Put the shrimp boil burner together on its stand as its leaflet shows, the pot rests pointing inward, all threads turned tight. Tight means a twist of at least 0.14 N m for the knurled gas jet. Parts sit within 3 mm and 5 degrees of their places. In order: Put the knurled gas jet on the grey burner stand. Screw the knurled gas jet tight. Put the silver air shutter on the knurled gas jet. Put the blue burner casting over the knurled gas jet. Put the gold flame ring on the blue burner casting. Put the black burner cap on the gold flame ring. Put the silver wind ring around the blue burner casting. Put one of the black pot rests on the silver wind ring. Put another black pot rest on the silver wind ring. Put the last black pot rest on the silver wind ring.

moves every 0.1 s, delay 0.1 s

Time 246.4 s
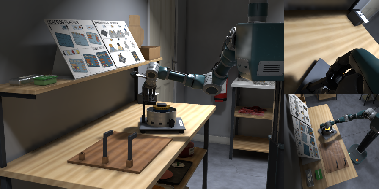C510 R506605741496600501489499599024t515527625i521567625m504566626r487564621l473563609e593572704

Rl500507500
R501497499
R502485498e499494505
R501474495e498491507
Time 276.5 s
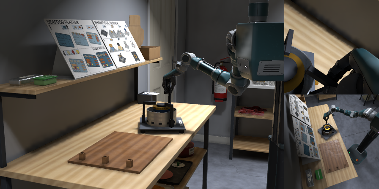C510 R540593760498600499412498548007t515536624i520557626m504557625r488551622l472553609e625572704

R500505499
R500505499
hold
hold
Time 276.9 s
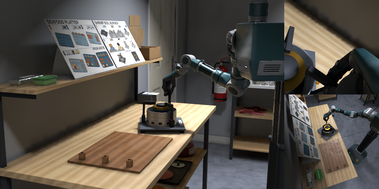C510 R540596760498600499412499548007t515536624i520557626m504557625r488551622l472553609e625573703

hold
hold
R501505498
R501511499t500519493m500495498
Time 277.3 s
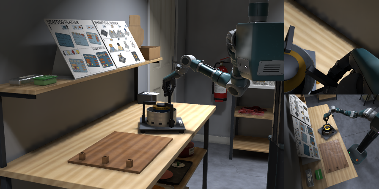C510 R540596760498600499412498548007t515536624i520557626m504557625r488551622l472553609e625573703

R501514499
R500513499
R500513499
R501512499
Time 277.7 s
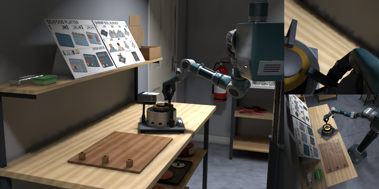C510 R540603760498600499412499548007t514536624i520557626m504558626r488551622l472553609e626575701

R501507498
hold
hold
hold
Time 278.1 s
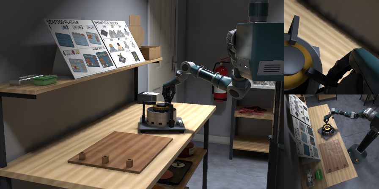C510 R540605760498600499412498548007t514536624i520557626m504558626r488551622l472553609e626576700

R500499500500502500500t503518494m500493497
R500500500500504500500t502514496i500489496m500495498
R500500499500503500500t501505499i500496499m500498499
Rt499500500i500501500m500501500r500501500l500501500
Rt500499500i500502500m500502500r500502500l500502500
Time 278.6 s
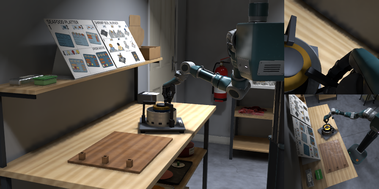C510 R540605760498600499414498551008t514535625i520557626m504558626r488551622l472553609e625576700

R501500499500499500500t500499500i500502500m500502500r500503500l500503500
Rt500498500i500502500m500503500r500503500l500503500
Rt500495499i500506500m500505500r500507500l500506500
Rt501490499i500510499m500510499r500517500l501512500
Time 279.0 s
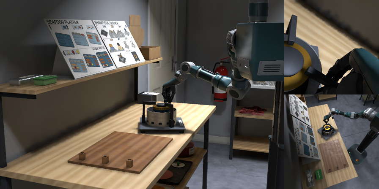C510 R540606760498600499414499550012t514533625i520560626m504561626r488553622l472556609e625576700

Rt501490500i500511500m500509500r500515500l500513500
Rt501493500i500507500r500512500
R500499499i501503500l500508500
Rm500501500
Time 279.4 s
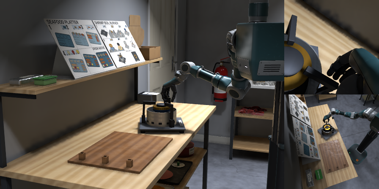C510 R540605760498600499414499551033t515523624i520571626m504571625r488570622l473569609e625576700

hold
R501492499t500496500i500504500m500504500r500504500l500505500
R501480499t500491500i500509500m500509500r500509500l500509500
R498477488501497500500t500488500i500512500m500512500r500512500l500511500
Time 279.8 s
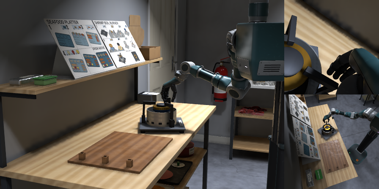C510 R540604760498600499414499551035t515522624i521572626m504572626r488573622l473575610e625576700

R493483469503491499500
R489490454504488499500r500505500l500505499
R488493449505487499500
R488494449505486499500
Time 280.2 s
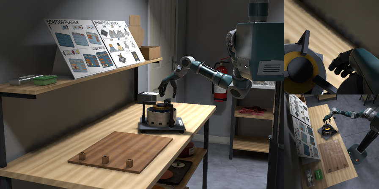C510 R538597749498600503409497541058t515510624i521583626m504584626r488584622l473586609e627576700

R489494449504486500500
R488494449504486500500
R488494449504486500500
R489494449504486500500
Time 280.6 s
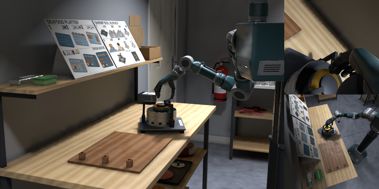C510 R532594728498599510402496521059t515510624i521584626m504584626r487585622l473587609e630577697

R489494449504487501500
R489493449504487501500
R489493449504486501500
R489493449504486502500
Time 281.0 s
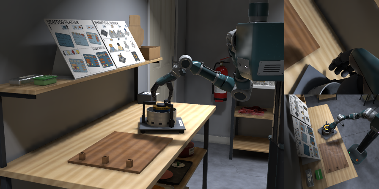C510 R527591706494599516400494501059t515510624i521584626m504584626r487585622l473587609e628578697

R489494450504487502500
R489494451503487502500
R489494452503487502500
R491495458503489502500
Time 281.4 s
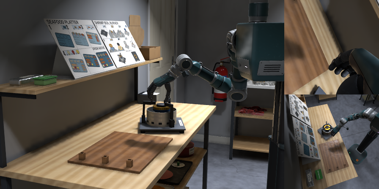C510 R522589685488597520402492480059t515510624i521584626m504584626r487585622l473587609e622578698

R494496469502492502500
R497497481501495501500
R500498492
hold
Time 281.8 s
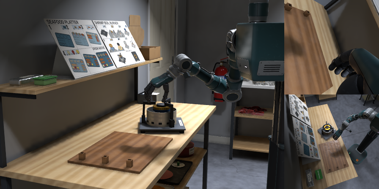C510 R518587671483596522406491467059t515510624i521584626m504584626r487585622l473587609e615579698

hold
hold
hold
hold
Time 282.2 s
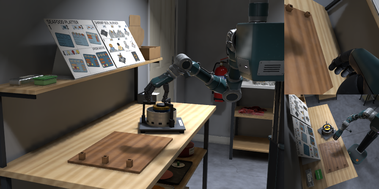C510 R518587671483596522406491467059t515510624i521584626m504584626r487585622l473587609e615579698

hold
hold
hold
hold
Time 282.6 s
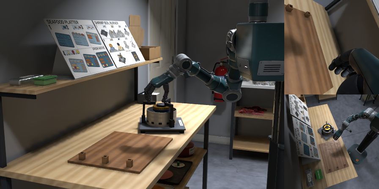C510 R518587671483596522406491467059t515510624i521584626m504584626r487585622l473587609e615579698

hold
hold
hold
hold
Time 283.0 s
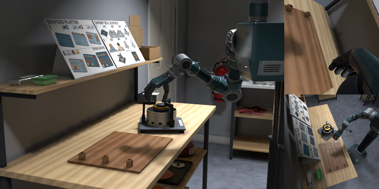C510 R518587671483596522406491467059t515510624i521584626m504584626r487585622l473587609e615579698

done
